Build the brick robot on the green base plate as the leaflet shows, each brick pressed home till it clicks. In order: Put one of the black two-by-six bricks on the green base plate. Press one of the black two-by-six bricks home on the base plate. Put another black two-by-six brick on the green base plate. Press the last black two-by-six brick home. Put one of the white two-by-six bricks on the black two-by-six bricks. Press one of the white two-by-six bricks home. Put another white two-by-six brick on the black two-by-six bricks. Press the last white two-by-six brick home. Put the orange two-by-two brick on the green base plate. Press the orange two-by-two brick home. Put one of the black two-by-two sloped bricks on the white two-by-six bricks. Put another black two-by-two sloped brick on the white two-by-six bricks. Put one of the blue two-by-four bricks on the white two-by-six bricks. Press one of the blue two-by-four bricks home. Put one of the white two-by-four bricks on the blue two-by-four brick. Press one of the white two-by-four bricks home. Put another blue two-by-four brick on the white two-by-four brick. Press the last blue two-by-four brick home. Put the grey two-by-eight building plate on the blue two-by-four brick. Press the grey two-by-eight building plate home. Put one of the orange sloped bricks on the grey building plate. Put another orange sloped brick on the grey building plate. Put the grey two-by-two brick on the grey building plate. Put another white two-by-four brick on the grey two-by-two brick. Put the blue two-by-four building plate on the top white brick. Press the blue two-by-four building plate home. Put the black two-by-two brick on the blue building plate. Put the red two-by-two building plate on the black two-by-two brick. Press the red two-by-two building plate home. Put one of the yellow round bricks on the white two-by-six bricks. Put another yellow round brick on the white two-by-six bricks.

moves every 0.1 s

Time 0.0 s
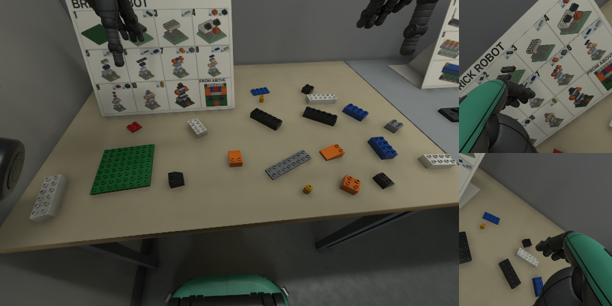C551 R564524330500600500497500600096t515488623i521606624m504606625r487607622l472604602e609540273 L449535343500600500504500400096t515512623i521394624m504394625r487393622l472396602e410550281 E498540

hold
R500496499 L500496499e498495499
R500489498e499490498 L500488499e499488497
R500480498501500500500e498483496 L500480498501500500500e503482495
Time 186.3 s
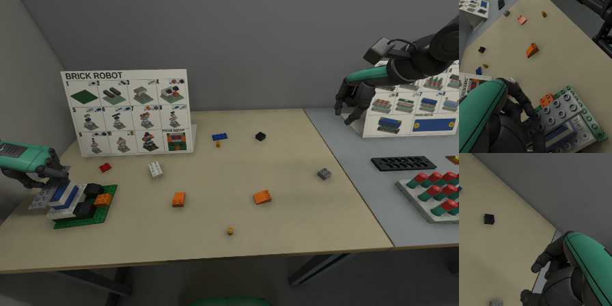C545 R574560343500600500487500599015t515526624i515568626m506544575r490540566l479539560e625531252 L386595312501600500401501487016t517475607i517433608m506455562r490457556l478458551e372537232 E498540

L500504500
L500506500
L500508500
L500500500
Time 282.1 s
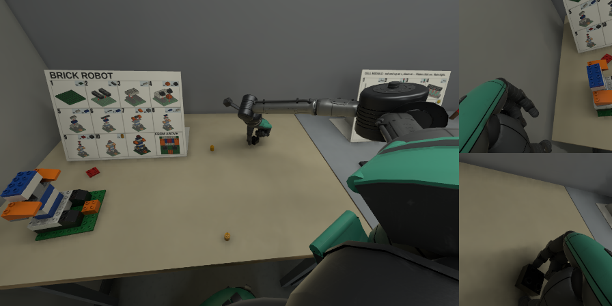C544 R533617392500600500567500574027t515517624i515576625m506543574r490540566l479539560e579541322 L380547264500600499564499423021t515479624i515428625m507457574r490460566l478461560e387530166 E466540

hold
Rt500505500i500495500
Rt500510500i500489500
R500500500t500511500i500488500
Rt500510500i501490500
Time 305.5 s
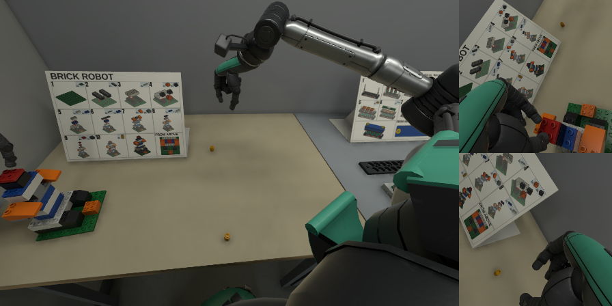C544 R502561365500600500436500577022t515521624i515573625m507544574r490540566l478539560e593530313 L387570305500600501447501415004t515467624i516440626m506456574r490460566l479461560e382537205 E466540

Lt500502500i500501500r500501500
Lt500498500i500501500r500501500
Lt500496499i500504499r500500499
Lt500501500i500501500r500499500
Lt500500501
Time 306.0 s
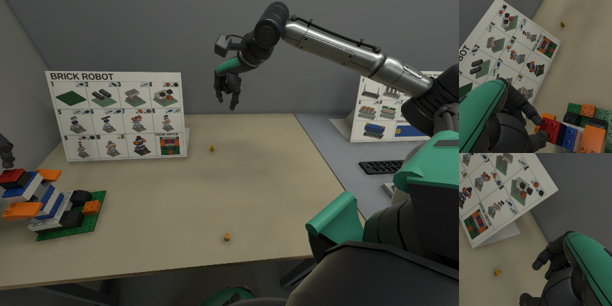C544 R502561365500600500436500577022t515521624i515573625m507544574r490540566l478539560e593530313 L387570305500600501447501415003t515467624i516442625m506456574r490460566l479461560e382537205 E466540

Lt501494499i501505499m500500499r500500499l500500499
Lt500498500i500501500m500501500r500501500l500501500
Lt500496499i500504499r500500499
Lt499501501i499497501r500500501
L501502499499501500500
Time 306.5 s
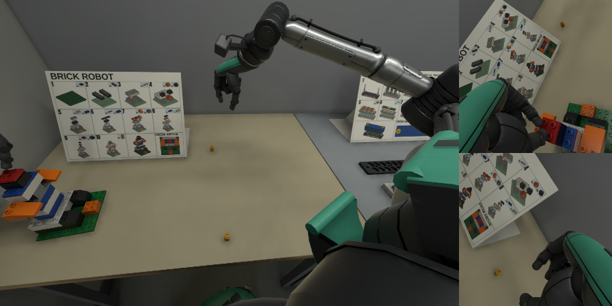C544 R502561365500600500436500577022t515521624i515573625m507544574r490540566l478539560e593530313 L387570305500600501447501415000t515463624i516445625m506457574r490460565l479461560e382537205 E466540

L501504499
L501505500
L500505500500500501500
L500506499
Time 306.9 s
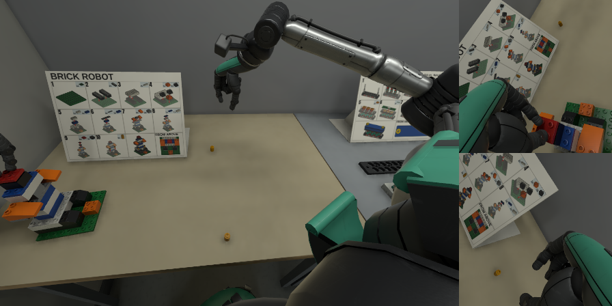C544 R501561365500600500436500577022t515521624i515573625m507544574r490540566l478539560e593530313 L387571305500600500446500416000t515464625i516443625m506457574r490460566l479462560e382538205 E466540

L500508499
L500510500
L499511500i500499500
L499513500t500500499
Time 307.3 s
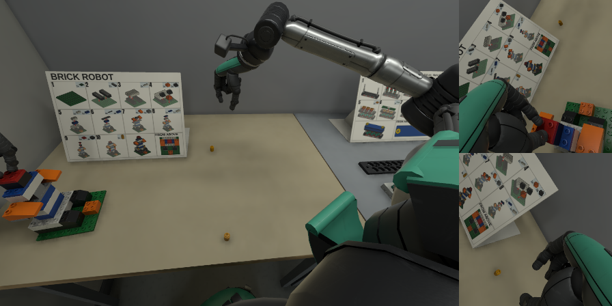C544 R501561365500600500436500577022t515521624i515573625m507544574r490540566l478539560e593531313 L387572305499600501446500416000t515465625i516443625m506457574r490460566l479462560e382538205 E466540

L500515499i500498500
L500517500
L499519500t500501500
L499501501499500500500t501495499i500503499m500500499r500500499l500499499
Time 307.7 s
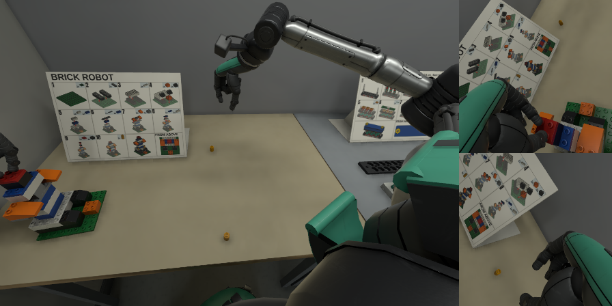C544 R501561365500600500436500577022t515521624i515573625m507544574r490540566l478539560e593531314 L387573306499600501446501416000t515465624i516443625m506457574r490460566l479462560e382538205 E466540

Lt502489497i502509497m500500497r500500497l500500498
Lt502484495i503515495l501500497
Li502511496m500500497r500500497l501500497
Lm500500497r500500497
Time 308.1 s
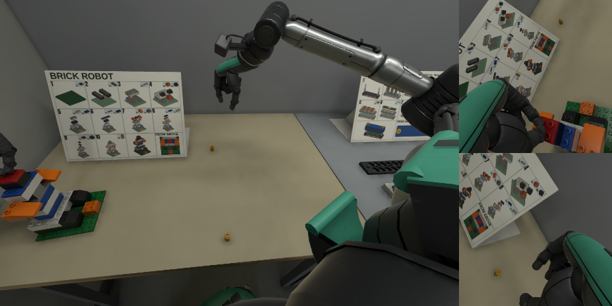C544 R502561365500600500436500577022t515521624i515573625m507544574r490540566l478539560e593530313 L387573305499600500446500416000t516458622i518448623m506457571r490460563l479461557e382538204 E466540

Li501510496m500500497r500500497l501500497
R499500497499498501500t500503500i500496500 L500496499t500511502i498489502m500500502r500500502l500500502
R495499490497493503500t500504500 L499485498499498499500t500513502i498486502m500500502
R493501481495488505500 L497478495499494499500m500500502
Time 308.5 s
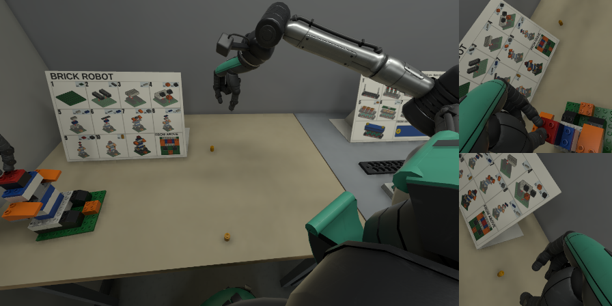C544 R501561363498600498433500574019t515523624i515570625m507544574r490540566l478539560e594531312 L387570305500600500447500415001t515465624i516441625m506457571r490460563l479461557e382537204 E466540

R492509474493484507500t501505499i501495499r500500499 L495479490500488500500m500500502r500500502l500500502
R493517468490481508500t500499500i500499500r499500500 L493483485500482500500
R493523464488478508500t500502500i500497500 L490486480500478500500m500500502r500500502
R493528461487476508500t501509499i501490498m500500498r500500498l501501498 L487488476500475500500l500500501
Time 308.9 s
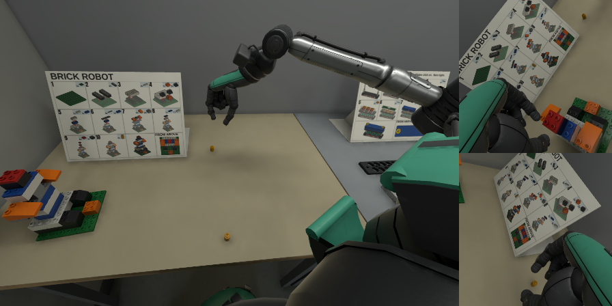C544 R497568349490598483415500552015t515525624i515568625m507544574r490540566l478539560e597533309 L384562299500600500470500405010t515471624i515435625m506457573r490460565l479461559e381535196 E466540

R495530460486475507500t500498501i500501500m499500500r501500500l501500500 L485489473500473500500
R497531460484475505500t500497501r500500501 L484490472500471500500
R498532460484475504500l500500501 L484492471499471500500
R499533460484474503500m500500501 L485494472499473500500
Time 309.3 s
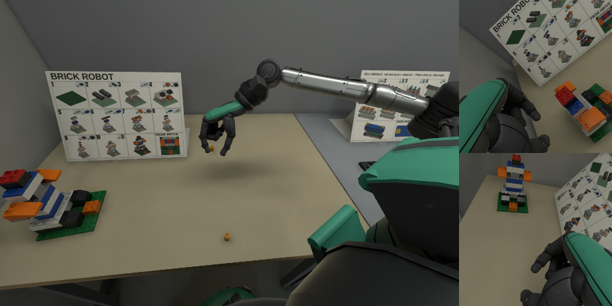C544 R495581331493591459401501517015t515525624i515568625m506544574r490540566l479539559e596535311 L377558286500600500513500401011t515472624i515434625m506457574r490460566l479461560e383533181 E466540

R501533460483474501500 L487497476500475500500
R502533460484475499500e477508518 L489502480500479500500
R503533462485476498500 L492508485499483499500
R505532465486477497500 L494511490499487499500
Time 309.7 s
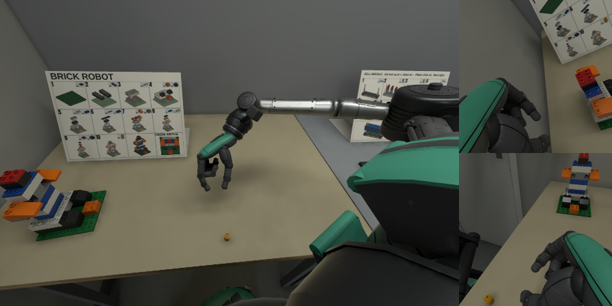C544 R496595313513579440402500479016t515525625i515568625m506544575r490540566l479539560e587539318 L372559277500600500544500410011t515472624i515434625m506457574r490460566l479461560e385533173 E466540

R506531468487479496500
R506528473489481495500 L500502499
R506527480492485496500
R504522487495490497500
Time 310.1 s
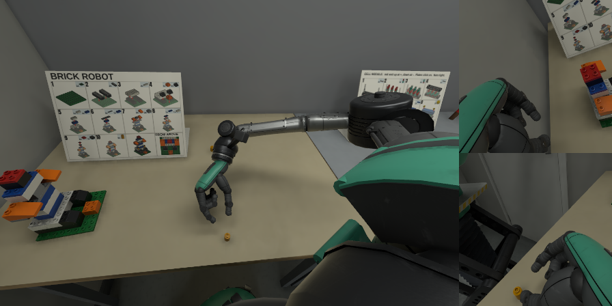C544 R500607300536566434412500452016t515525625i515568625m506544575r490540566l479539560e576546323 L372561276501600500549500413011t515472624i515434625m506457574r490460566l479461560e385533172 E466540

R502511494
hold
R500500499500500500500
hold
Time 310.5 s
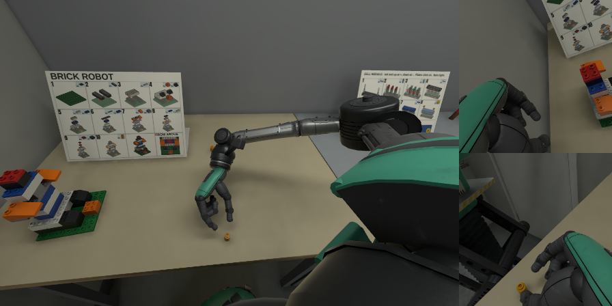C544 R500610299540564434414500448016t515525625i515568625m506544575r490540566l479539560e573548324 L372561276501600500549500413011t515472624i515434625m506457574r490460566l479461560e385533172 E466540

R501502499
R503509496
R505515493
R506515491500499500500
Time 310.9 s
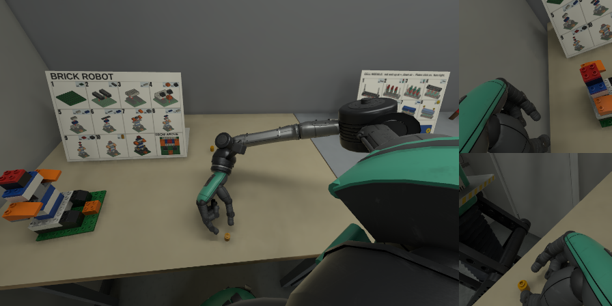C544 R502614297540564434414500448016t515525625i515568625m506544575r490540566l479539560e574549323 L372561276501600500549500413011t515472624i515434625m506457574r490460566l479461560e385533172 E466540

R506512491
R505509492
R504506494
hold
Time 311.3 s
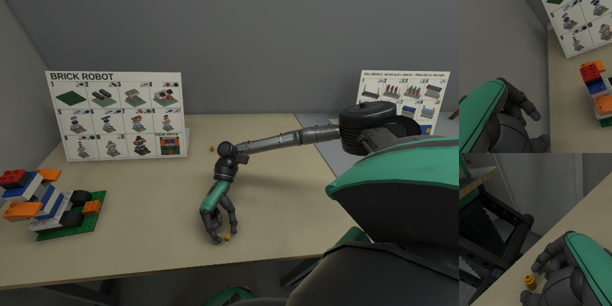C544 R504618294540564435415500448016t515525625i515568625m506544575r490540566l479539560e575551323 L372561276501600500549500413011t515472624i515434625m506457574r490460566l479461560e385533172 E466540

hold
hold
Rt500506500i500497500
hold
Rt500506500i500496500
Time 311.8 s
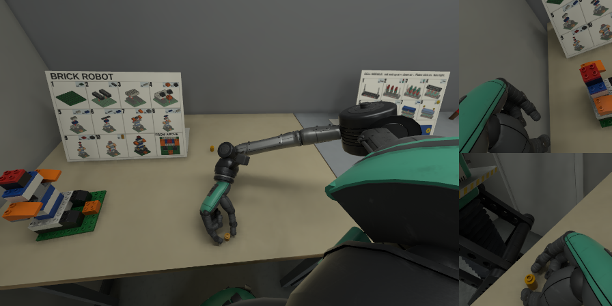C544 R504618294540564435415500448011t515529625i515566625m506544574r490540566l479539560e575551322 L372561276501600500549500413011t515472624i515434625m506457574r490460566l479461560e385533172 E466540

Rt500505500i500496500
Rt500505500i500496500
Rt500505500i500496500
Rt500505500i500496500
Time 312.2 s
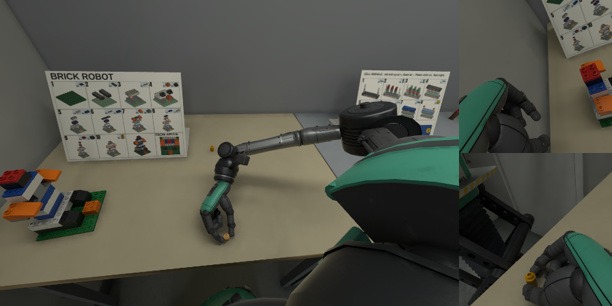C544 R504618294540564435415500448004t515534625i516563625m506544574r490540566l479539560e575551322 L372561276501600500549500413011t515472624i515434625m506457574r490460566l479461560e385533172 E466540

Rt500504499i500496499m500500499r500500499
Rt501511496i502490497m500500497r500500497l500500498
Rt501517493i502485494l501500497
Ri503485494m500500497r500500497
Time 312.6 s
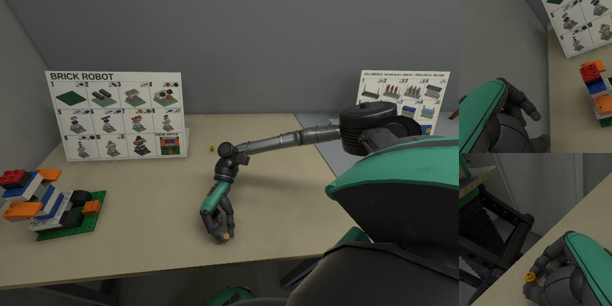C544 R504618294540564435415500448002t515536624i516561625m506544572r490540564l479539558e575551322 L372561276501600500549500413011t515472624i515434625m506457574r490460566l479461560e385533172 E466540

Rt502517494i503483494m500500497r500500497l501501497
Rm500500497r500500497
Rm500500497r500500497l500500498
Ri501484494m500500497r500501497l500500498
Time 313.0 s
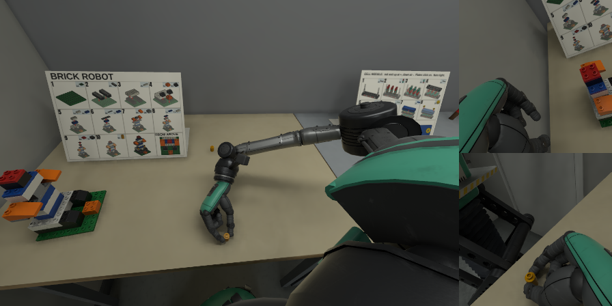C544 R504618294540564435415500448002t515536624i517561625m506544569r490540561l479540555e575551322 L372561276501600500549500413011t515472624i515434625m506457574r490460566l479461560e385533172 E466540

hold
Rm500500497r500501497l500501498e502504498
Re504510495
R500500499m500500497r500501498l500501498e505513494
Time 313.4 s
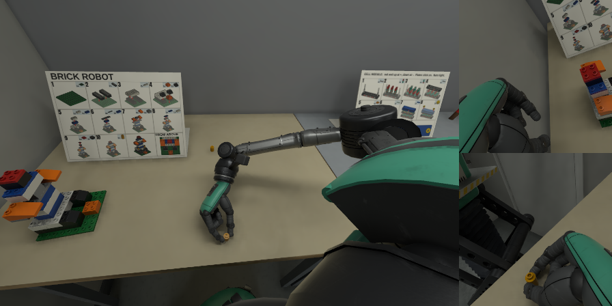C544 R504618294540564435415500448002t515536624i516561625m506544565r490541557l478541552e576553322 L372561276501600500549500413011t515472624i515434625m506457574r490460566l479461560e385533172 E466540

Re505514493
Re505514493
R500499500t503517494m500501499r500501499l500501499
R500498500500500501500e502505497
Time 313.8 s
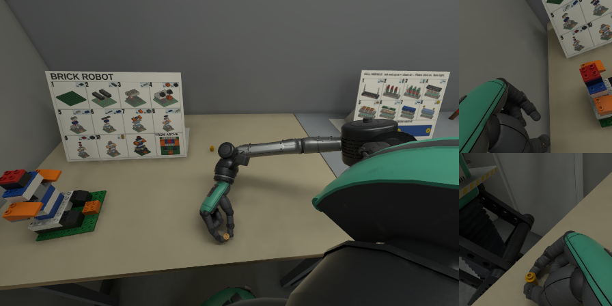C544 R504618293540564435415501448002t515536624i516561625m506545563r490542556l478541551e577558319 L372561276501600500549499413011t515472624i515434625m506457574r490460566l479461560e385533172 E466540

R499495501
R500493500
R500487500
R498479500500502500500
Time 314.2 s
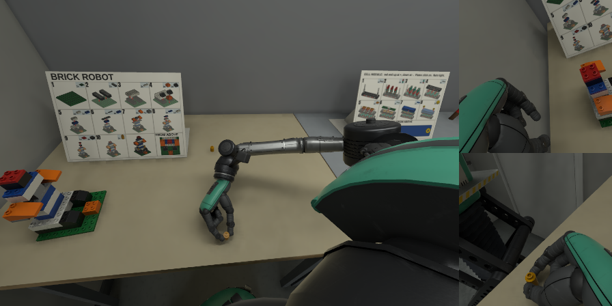C544 R504615294540565435415500448002t515536624i516561625m506545563r490542556l478542550e579558319 L372561276501600500549500413011t515472624i515434625m506457574r490460566l479461560e385533172 E466540

R494475500499505500500
R487477501499512500500
R479482501500518500500
R473486501500523499500
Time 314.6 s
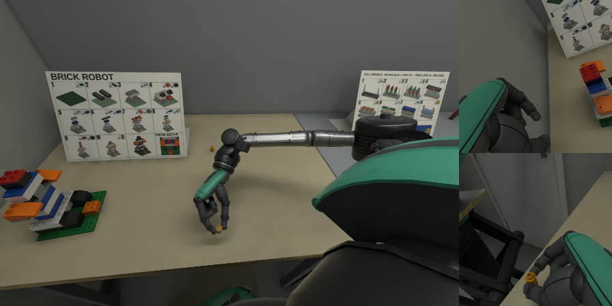C544 R498606294528565429407500463002t515536624i516561625m506545563r490542556l478542550e582554318 L372561276501600500549500413011t515472624i515434625m506457574r490460566l479461560e385533172 E466540

R466489501499526500500
R460491502499529500500
R456494501500531500500
R454496500501532500500e499498501
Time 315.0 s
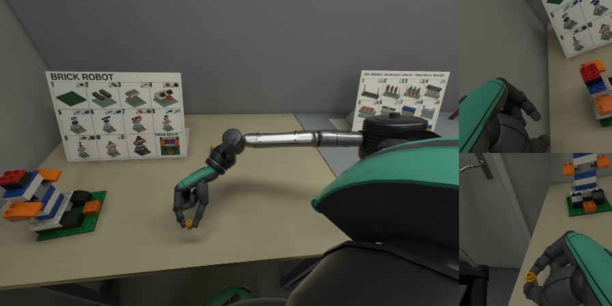C544 R479602294497564423400500504002t515536624i516561625m506545563r490542556l478542550e584553317 L372561276501600500549499413011t515472624i515434625m506457574r490460566l479461560e385533172 E466540

R457497500500530500500e495496504
R465498500500525501500
R472499499501520501500
R474499499501518500500
